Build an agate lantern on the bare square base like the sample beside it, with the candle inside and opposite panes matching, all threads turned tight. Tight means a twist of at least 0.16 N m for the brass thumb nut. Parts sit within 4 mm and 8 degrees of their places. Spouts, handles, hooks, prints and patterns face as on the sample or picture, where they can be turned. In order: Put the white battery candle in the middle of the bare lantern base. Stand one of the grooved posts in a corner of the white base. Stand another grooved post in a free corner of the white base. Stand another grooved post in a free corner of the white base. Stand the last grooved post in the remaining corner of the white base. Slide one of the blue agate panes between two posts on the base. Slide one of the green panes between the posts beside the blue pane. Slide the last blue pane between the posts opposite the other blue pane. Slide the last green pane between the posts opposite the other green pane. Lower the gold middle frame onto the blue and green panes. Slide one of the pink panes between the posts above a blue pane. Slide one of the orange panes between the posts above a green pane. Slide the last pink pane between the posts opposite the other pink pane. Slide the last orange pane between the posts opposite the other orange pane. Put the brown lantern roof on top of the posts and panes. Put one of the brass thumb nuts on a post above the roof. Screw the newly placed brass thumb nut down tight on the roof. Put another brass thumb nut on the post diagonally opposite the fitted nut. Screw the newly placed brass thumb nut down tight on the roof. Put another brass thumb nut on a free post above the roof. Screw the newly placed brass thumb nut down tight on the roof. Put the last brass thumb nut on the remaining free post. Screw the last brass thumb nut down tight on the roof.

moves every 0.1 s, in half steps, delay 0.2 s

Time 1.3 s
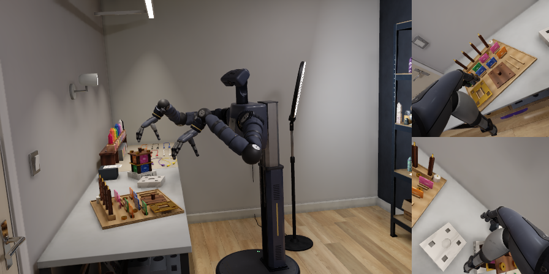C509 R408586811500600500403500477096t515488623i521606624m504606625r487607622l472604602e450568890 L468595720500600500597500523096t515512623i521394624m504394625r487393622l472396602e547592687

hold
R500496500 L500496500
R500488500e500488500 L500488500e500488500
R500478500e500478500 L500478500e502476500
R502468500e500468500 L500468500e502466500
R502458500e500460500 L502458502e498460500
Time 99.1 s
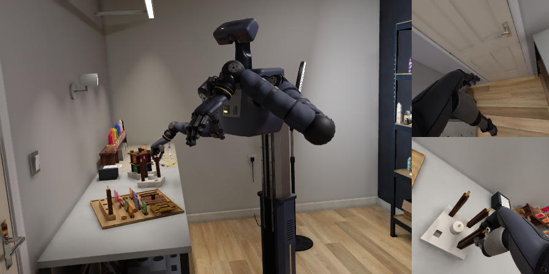C509 R418618814494600502401494509000t515539622i516562626m507545563r490543556l478541551e509572768 L498546539500600500584500555096t515512623i521394624m504394625r487393622l472396602e582543535

R503522504
R503516504
R503512504
R504508502
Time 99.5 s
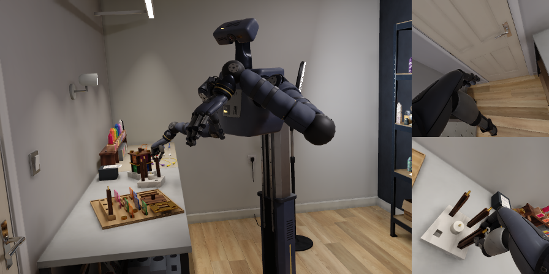C509 R418619814494600502401494509000t515539622i516562626m507545563r490543556l478541551e509572768 L498546539500600500584500555096t515512623i521394624m504394625r487393622l472396602e582543535

hold
hold
hold
R504518502
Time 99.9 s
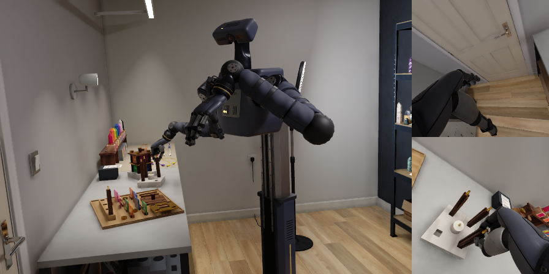C509 R418619814495600502401495509000t515539622i516562626m507545563r490543556l478541551e509572768 L497546539500600500584500555096t515512623i521394624m504394625r487393622l472396602e581543535

R502528502
R504532501
R504536502
R503538504
hold
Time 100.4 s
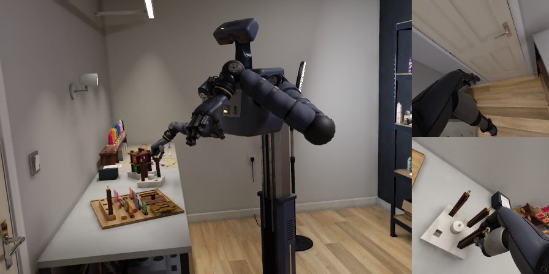C509 R418619813494600502401494509000t515539622i516562626m507545563r490543556l478541551e508572768 L498546539500600500584500555096t515512623i521394624m504394625r487393622l472396602e582543535

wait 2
R504528502
R504522502
R503518504
R503514504
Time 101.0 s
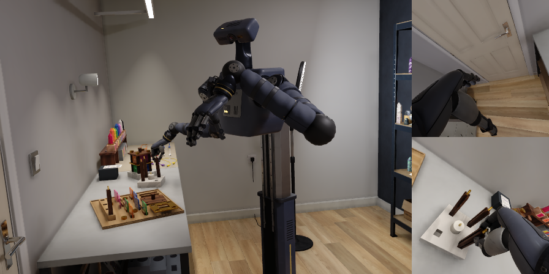C509 R418619814494600502401494509000t515539622i516562626m507545563r490543556l478541551e509572768 L498546539500600500584500555096t515512623i521394624m504394625r487393622l472396602e582543535

R504514502
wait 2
R504522502
R504530502
R504534502
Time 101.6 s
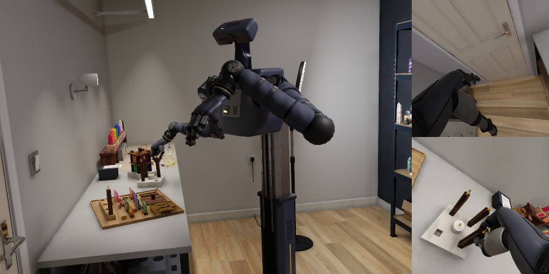C509 R418619814495600502401495509000t515539622i516561626m507545563r490543556l478541551e509572768 L497546539500600500584500555096t515512623i521394624m504394625r487393622l472396602e581543535

R504538502
R504540502
hold
R503540504
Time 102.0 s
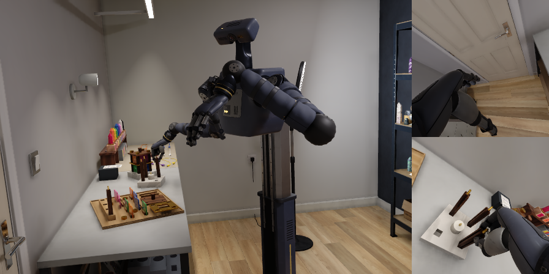C509 R418620814494600502401493509000t515539622i516561626m507545563r490543556l478541551e508572767 L498546538500600500584500555096t515512623i521394624m504394625r487393622l472396602e582543535

R503538504
R504532502
R504526502
R501522504
R503518504
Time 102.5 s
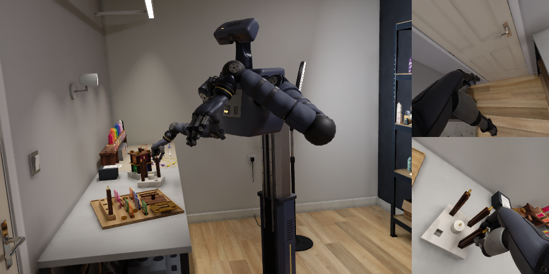C509 R418620814494600502401494509000t515539622i516562626m507545563r490543556l478541551e509572768 L498546539500600500584500555096t515512623i521394624m504394625r487393622l472396602e582543535

hold
hold
R502526502
R502532502
R504536502
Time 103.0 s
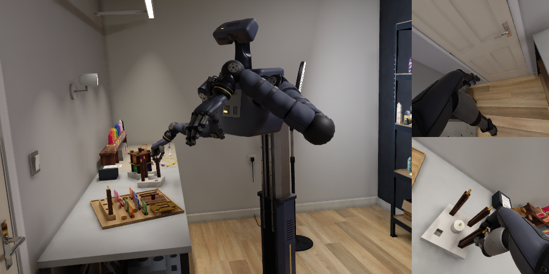C509 R418620814494600502401494509000t515539622i516561626m507545563r490543556l478541551e509572768 L498546539500600500584500555096t515512623i521394624m504394625r487393622l472396602e581543535

R502540502
R502542502
hold
R503542504
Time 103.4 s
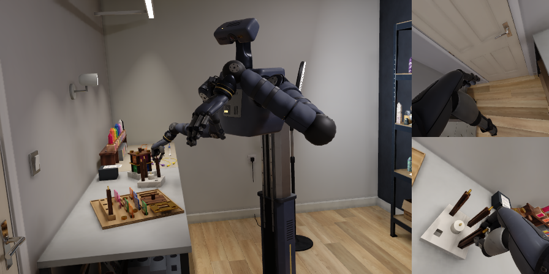C509 R418620814493600503401493509000t515539622i516562626m507545563r490543556l478541551e508573767 L498546538500600500584500555096t515512623i521394624m504394625r487393622l472396602e582543535

hold
R503536504
R503530504
R501526504
R501522504
hold
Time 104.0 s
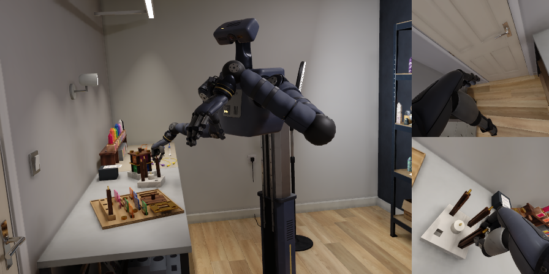C509 R418620814494600502401494509000t515539622i516562626m507545563r490543556l478541551e508572768 L498546539500600500584500555096t515512623i521394624m504394625r487393622l472396602e582543535

hold
R502522502t504528486i506466483
Rt501510496i502487496
Rt500499500i500501500
Rt500498500i500502500
Rt500498500i500503500
Rt500497500i500502500
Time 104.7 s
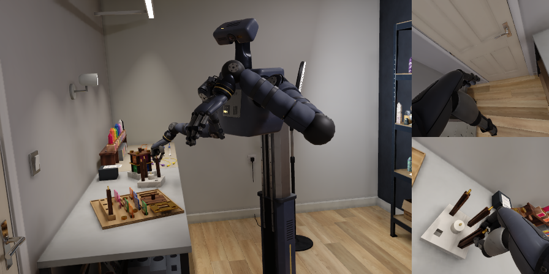C509 R418620814495600502401495509002t515537622i516564626m507545563r490543556l478541551e508573767 L498546539500600500584500555096t515512623i521394624m504394625r487393622l472396602e581543535

Rt500491501i499505499m500499505r500498503l500500503
Rt500489501m500498507r500499503l500499503
Rt500492502i500501500m500499509r500498507l501498506
Ri500499500r500499504
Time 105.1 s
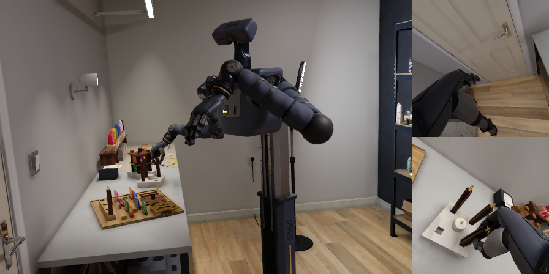C509 R418623814496600501401496509010t515531623i515568626m507544565r490542557l478541552e508573767 L497545540500600500584500555096t515512623i521394624m504394625r487393622l472396602e581543535

Rm499501505l500500503
Rr500500502l500500502
Rm499501504r500500502l500500502
Rm500501504r500500502l501499502
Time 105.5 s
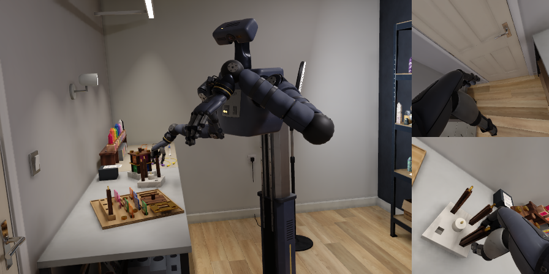C509 R418622814496600502401496509016t515525624i515568625m506543572r490541562l478540557e508573767 L497545539500600500584500555096t515512623i521394624m504394625r487393622l472396602e581543535

Rm500501504r500500502
R500500500t500499500i500501500
R500486500r500499501
R500468500
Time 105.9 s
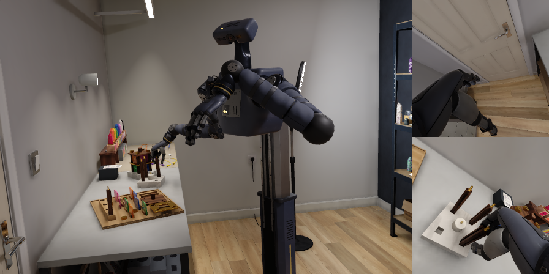C509 R419622814496600501401496509016t515525625i515569625m506544575r490541565l479539559e508573767 L497545539500600500584500555096t515512623i521394624m504394625r487393622l472396602e581543535

R500446500m500500499
R499434496
R493436473m500499498
R487444446500498500500
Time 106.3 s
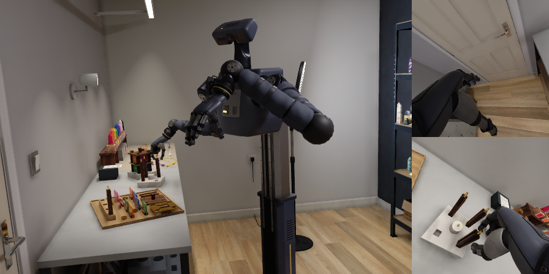C509 R418612814496600502401496509017t515525624i515570625m506544576r490540566l479539560e510570770 L497545539500600500584500555096t515512623i521394624m504394625r487393622l472396602e581543535

R482464421500496500500
R478482404498494500500
R477494398498492500500
R475500398498490498500
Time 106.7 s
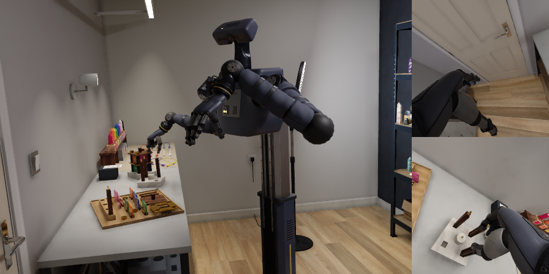C509 R415603798496600501400496507017t515525624i515570625m506543574r490540566l479539560e513571769 L497545539500600500584500555096t515512623i521394624m504394625r487393622l472396602e581543535

R474502400498488498500
R474500400500488500500
R477500398500488500500
R477500398498488500500
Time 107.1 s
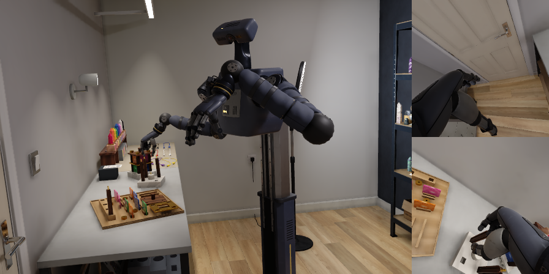C509 R409603775496600501400497499017t515525624i515570625m506543574r490540566l479539560e511574766 L497545540500600500584500555096t515512623i521394624m504394625r487393622l472396602e581543535

R477500398498488498500
R475500398500488498500
R474498400500488500500
R474498400498488500500
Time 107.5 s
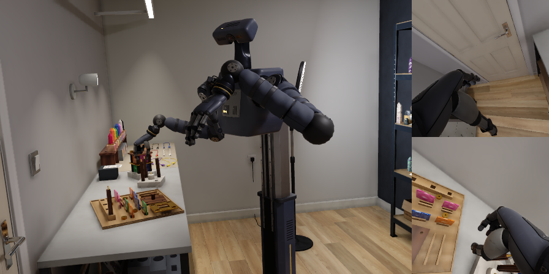C509 R404603753498600501401498490017t515525624i515570625m506543574r490540566l479539560e505577764 L497545539500600500584500555096t515512623i521394624m504394625r487393622l472396602e581543535

R477500398498488500500
R477500398500488500500
R477500398500486498500
R474500400498486498500
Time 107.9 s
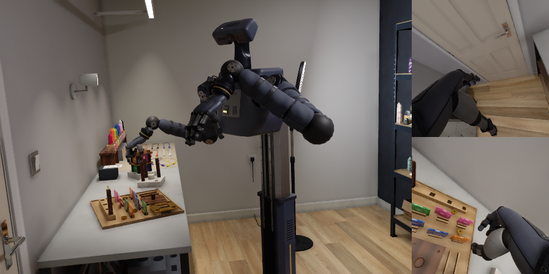C509 R399603730498600500402498481017t515525624i515570625m506543574r490540566l479539560e495579760 L497545540500600500584500555096t515512623i521394624m504394625r487393622l472396602e581543535

R474500400498488500500
R476500400500488500500
R477500398500488500500
R477498398498488500500
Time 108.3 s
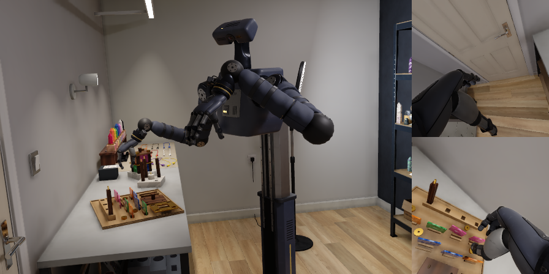C509 R393603708499600500404499471017t515525624i515570625m506543574r490540566l479539560e482581754 L497545540500600500584500555096t515512623i521394624m504394625r487393622l472396602e581543535

R477498398498488500500
R477500398500490500500
R476500400500492500500
R476502402498494500500
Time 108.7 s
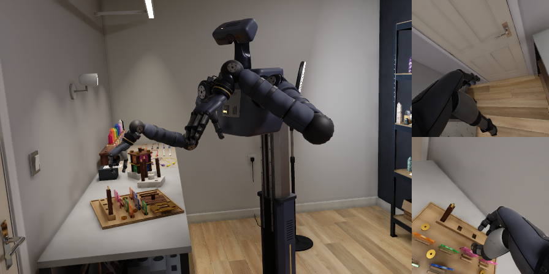C509 R388603685499600500407500463017t515525624i515570625m506543574r490540566l479539560e469583743 L497546539500600500584500555096t515512623i521394624m504394625r487393622l472396602e581543535

R479508415498496500500
R484512432500496500500
R492518455
R495520477
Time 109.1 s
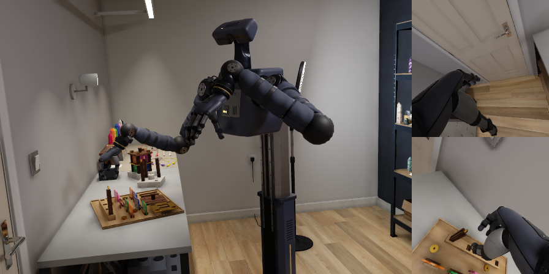C509 R384605666500600500409500459017t515525624i515570625m506543574r490540566l479539560e460584728 L497546539500600500584500555096t515512623i521394624m504394625r487393622l472396602e581543535

R499514492
hold
hold
hold
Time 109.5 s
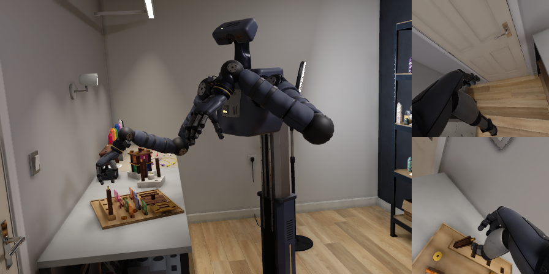C509 R383608663500600500409500459017t515525624i515570625m506543574r490540566l479539560e460585726 L497545540500600500584500555096t515512623i521394624m504394625r487393622l472396602e581543535

R500512502
R500524502
R500530502498498500500
R500532502
R500534502500500500500
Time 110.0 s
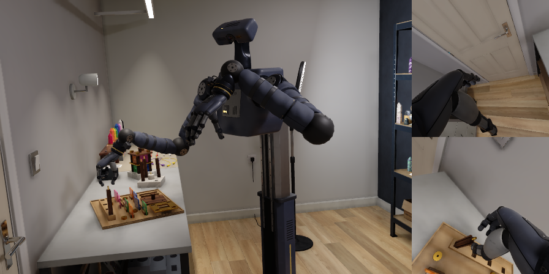C509 R383611663500600500409500459017t515525624i515570625m506543574r490540566l479539560e462585726 L497546539500600500584500555096t515512623i521394624m504394625r487393622l472396602e581543535

R502532500
R502526498
R500520498
R500510500
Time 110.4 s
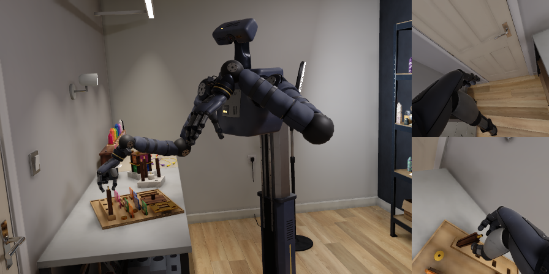C509 R383618664500600500409500459017t515525624i515570625m506543574r490540566l479539560e464587726 L497546539500600500584500555096t515512623i521394624m504394625r487393622l472396602e581543535

R500504502
hold
hold
hold
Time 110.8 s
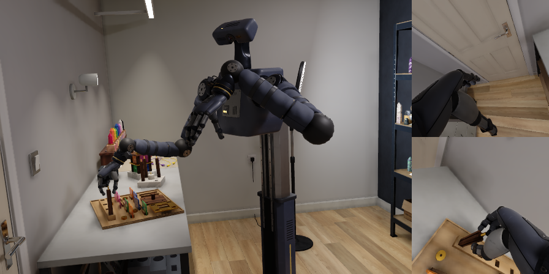C509 R383620663500600500409500459017t515525624i515570625m506543574r490540566l479539560e464587726 L497546539500600500584500555096t515512623i521394624m504394625r487393622l472396602e581543535

hold
Rt501505500i500495500
hold
Rt500505500i500495500
Rt500505500i500495500
Ri500495500
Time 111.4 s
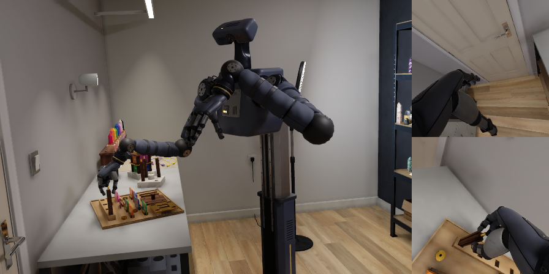C509 R383620664500600500409500459011t515529624i515566626m506543574r490540566l479539560e464587726 L497546539500600500584500555096t515512623i521394624m504394625r487393622l472396602e581543535

Rt500504500i500495500
Rt500505500i501494500
Rt500504499i500496499
Rt501510496i502490496m500500498r500501498l500501498
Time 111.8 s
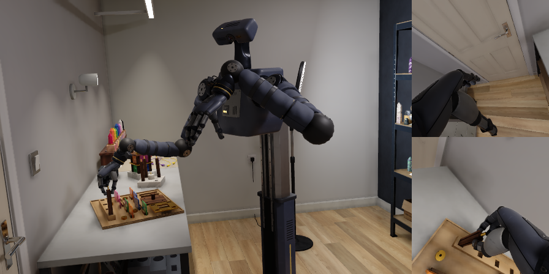C509 R383620664500600500409500459005t515532625i515561626m506543574r490540566l479539560e464587726 L497546539500600500584500555096t515512623i521394624m504394625r487393622l472396602e581543535

Rt501516494i502484494m500500497r500500497l501500497
Rt502517494i503484494
Ri503484494m500500497r500500497l501500497
Rm500500497r500500497
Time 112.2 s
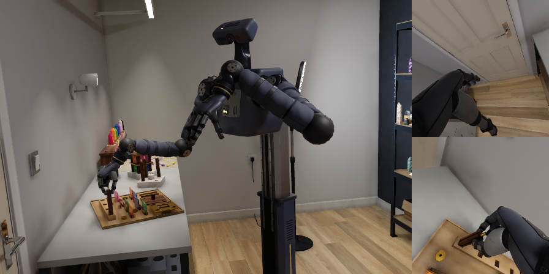C509 R383620664500600500409500459003t515533624i516560625m506543572r490540563l479539557e464587726 L497546539500600500584500555096t515512623i521394624m504394625r487393622l472396602e581543535

Rm500500497l500500498
Rt502517494m500500497r500500497l500500498
R500496500
R500488500m500500497r500501497l500501498
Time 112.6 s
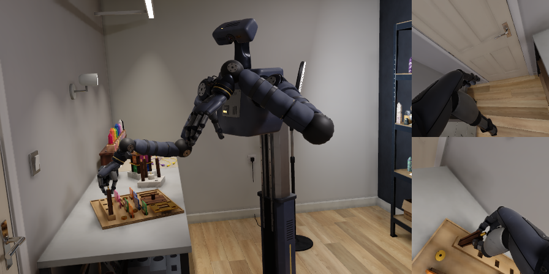C509 R383620664500600500409500459003t515533624i517559625m506543569r490540560l479539555e464587726 L497546539500600500584500555096t515512623i521394624m504394625r487393622l472396602e581543535

R500478500
R500468500m500500497l500501498
R502454500
R502438502m500501498r499501499l500501499
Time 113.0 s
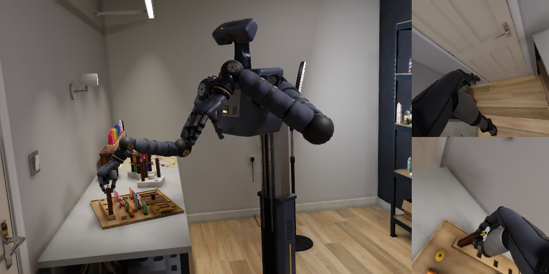C509 R383617664500600500409500459003t515534624i517559625m506544566r490541558l479540553e463586726 L497546539500600500584500555096t515512623i521394624m504394625r487393622l472396602e581543535

R506430519
R512432548500502500500
R521450575500506500500t502516495m500501499r500502499
R524472594500508498500
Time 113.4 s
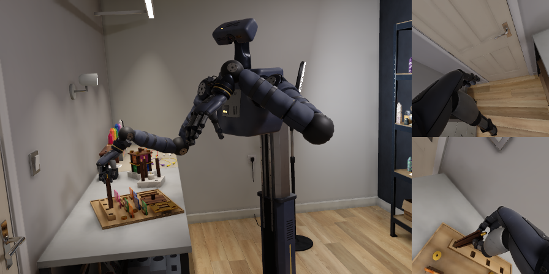C509 R384603666499600500409499459003t515534624i517559625m506544564r490542557l478541551e460583730 L497546539500600500584500555096t515512623i521394624m504394625r487393622l472396602e582543535

R527490602500510498500
R527500604500512500500e556496564
R525506602500512500500e561498556
R525508602500512498500e562496550
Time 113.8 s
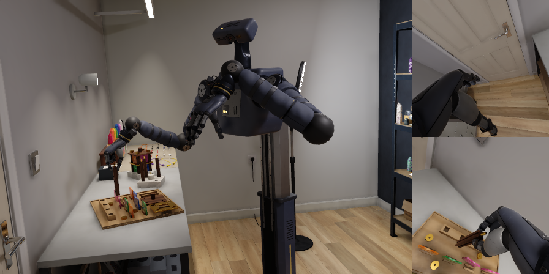C509 R389598687500600499406499465004t515534624i517559625m506545563r490543556l478541551e470582745 L497545540500600500584500555096t515512623i521394624m504394625r487393622l472396602e582543535

R527506602500514498500e565494546
R527506602502514500500
R527508602502514500500
R527508602500514500500t503517494
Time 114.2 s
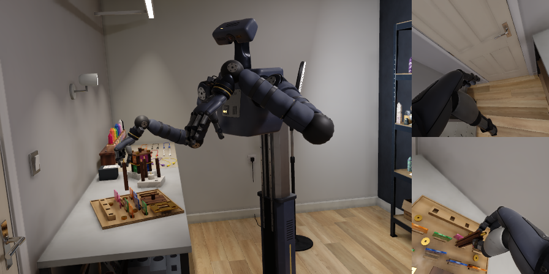C509 R395599710500600499403500475004t515534624i517559625m506545563r490543556l478541551e484580756 L497546539500600500584500555096t515512623i521394624m504394625r487393622l472396602e582543535

R527508602500514498500
R527508602502514498500
R525508602502512500500
R525508602500512500500
